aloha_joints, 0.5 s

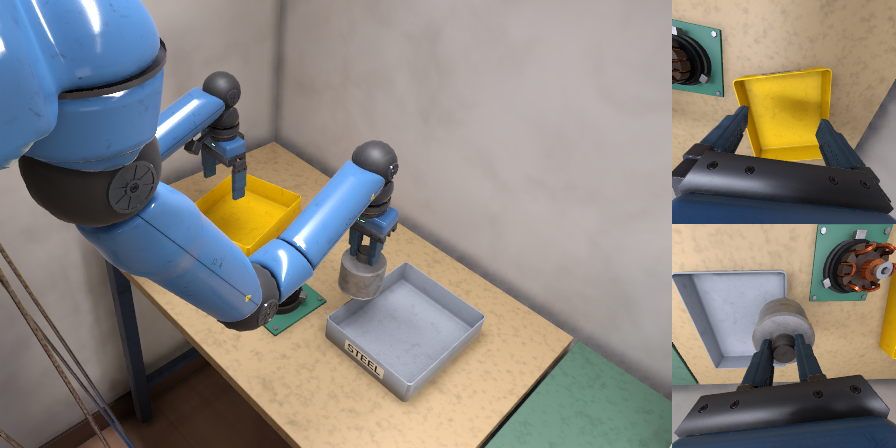R joints -7 25 87 1 -105 -3, 598 -146 1056, 12 3 -99, -18 98 1, 31. L joints 2 19 91 0 -111 -2, 544 230 1031, 0 0 -100, 0 100 0, 94. Torso joints 845. Base. Camera -97 -648 1810, 59 50 -63, 70 -71 10
[0.031, 0.333, 1.597, 0.000, -1.929, -0.031, 1.00, -0.128, 0.435, 1.512, 0.015, -1.826, -0.048, 0.33, 0.845, 0.000, 0.000, 0.000]

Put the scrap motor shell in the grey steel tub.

[0.031, 0.332, 1.599, 0.000, -1.930, -0.032, 1.00, 0.047, 0.568, 1.142, 0.001, -1.586, -0.012, 0.01, 0.845, 0.000, 0.000, 0.000]
